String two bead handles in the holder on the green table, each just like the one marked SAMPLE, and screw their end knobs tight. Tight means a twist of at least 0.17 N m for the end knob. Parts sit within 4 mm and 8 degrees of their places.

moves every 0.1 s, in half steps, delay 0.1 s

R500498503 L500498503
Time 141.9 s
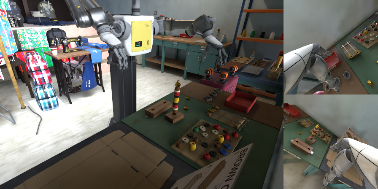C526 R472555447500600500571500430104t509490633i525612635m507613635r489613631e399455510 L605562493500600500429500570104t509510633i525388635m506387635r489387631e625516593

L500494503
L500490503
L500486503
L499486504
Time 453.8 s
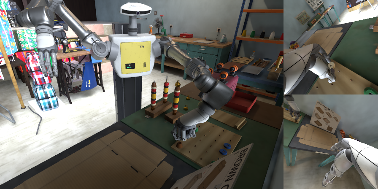C526 R407555424500600500535500406104t509490633i525612635m507613635r489613631e369483526 L545615384499600500596501529012t516469622i518428623m507453576r489455567e577567475

L489502490
L496508500
L503510504
L502510505
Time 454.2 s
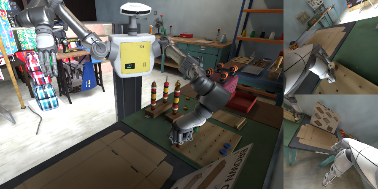C526 R407555424500600500535500406104t509490633i525612635m507613635r489613631e369483526 L542616381499600500596501530012t516469622i518428623m507453576r489455567e569564472

hold
hold
hold
hold
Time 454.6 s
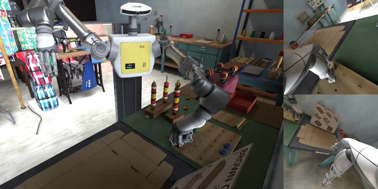C526 R407555424500600500535500406104t509490633i525612635m507613635r489613631e369483526 L542618381499600499596501530012t516469622i518429623m507453576r489455567e569565472

L500482504
L499462506
L499436511500504500500e514470502
Re501500494 L501420521500506500500e527466504
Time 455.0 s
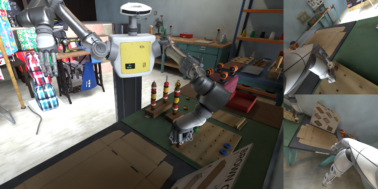C526 R407555424500600500535500406104t509490633i525612635m507613635r489613631e369483526 L542614381499600499596501530012t516469622i518428623m507453576r489455567e570563472

L501404531500506500500e540468510
L498396541499506502500e550466515
L498398550499508502500e551468518
L497398556502508501500
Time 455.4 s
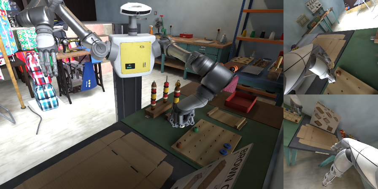C526 R407555424500600500535500406104t509490633i525612635m507613635r489613631e369483526 L542596386499600499597501526012t516469622i518428624m507453576r489455567e579557475

L497402563502508501500
L495404566502508501500
L496410573502508501500
L495414580502506501500
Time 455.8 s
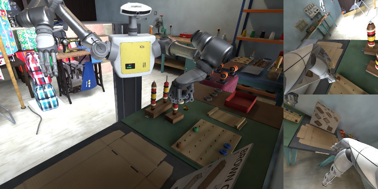C526 R407555424500600500535500406104t509490633i525612635m507613635r489613631e369483526 L541576398500600498598501520012t516469622i518428624m507453576r489455567e590551480

L495422589502506501500
L494430595504508502500
L494444601504508502500e547484536
L493460607502508501500e550490539
